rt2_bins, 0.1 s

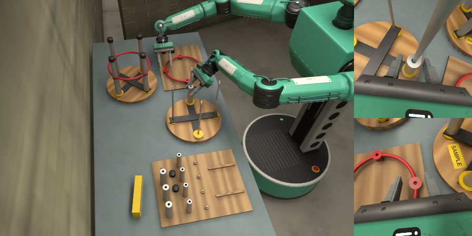R 699 -431 57, 8 70 -71, 99 -12 -1, 49. L 650 -157 108, 69 10 -71, 13 -99 -1, 46. Base. Camera 1021 787 1172, -19 -59 -79, -95 30 0

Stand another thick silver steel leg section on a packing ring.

0 128 128 128 128 128 128 141 128 128 133 128 128 128 149 128 128 128
